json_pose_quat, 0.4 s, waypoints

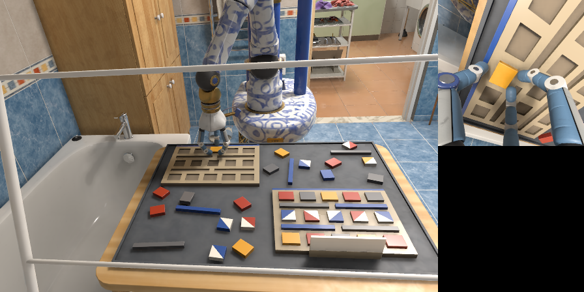R 351 -166 38, -1 0 -100, 100 1 -1, 41, tips 0 -47 147, 17 10 146, -17 10 146. Base. Camera 1232 -4 593, -84 -14 -52, -12 99 -8
{"arm": {"position": [0.351, -0.166, 0.038], "rotation": [0.004, -0.704, -0.710, 0.006], "gripper": 0.041, "thumb": [0.000, -0.047, 0.147], "index": [0.017, 0.010, 0.146], "middle": [-0.017, 0.010, 0.146]}, "base": [0.000, 0.000, 0.000]}

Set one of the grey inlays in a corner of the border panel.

{"arm": {"position": [0.351, -0.164, 0.050], "gripper": 0.049, "thumb": [0.000, -0.052, 0.147], "index": [0.020, 0.012, 0.147], "middle": [-0.019, 0.011, 0.146]}}
